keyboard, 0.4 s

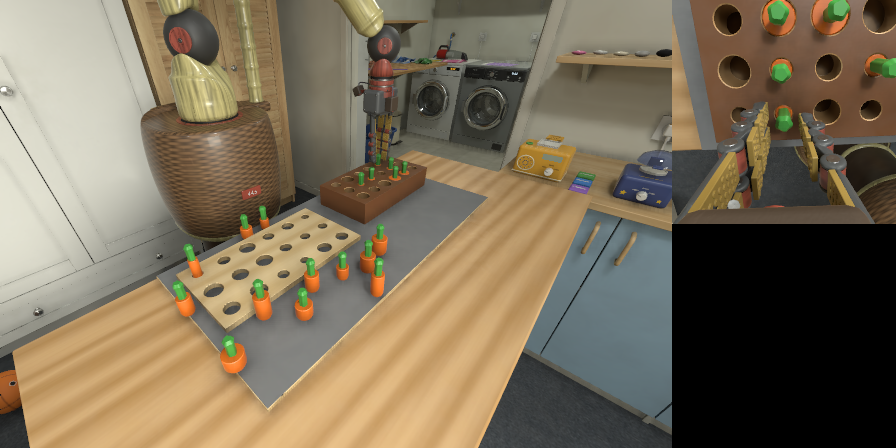R 117 320 859, 0 100 0, -68 0 -73, 29. Camera 419, -1 55 83, 100 2 0

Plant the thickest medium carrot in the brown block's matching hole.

> a1 r53 s8
